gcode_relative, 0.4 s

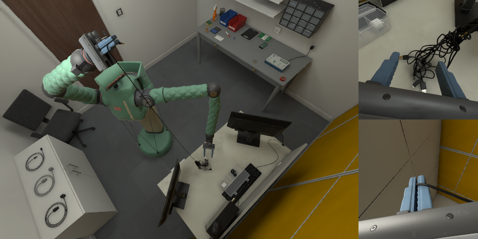R 459 440 1498, 15 84 53, 49 40 -78, 2. L 418 779 142, 85 -4 -52, -13 -98 -15, 63. Camera 869 700 1815, -45 -13 -89, -8 99 -10

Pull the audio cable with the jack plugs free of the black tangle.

T1 G91 G1 X0.2 Y-0.3 Z0.0 A0.0 B0.0 C0.0 S0.0
T2 G91 G1 X-1.4 Y-8.1 Z49.7 A1.7 B-15.2 C-1.4 S50.9
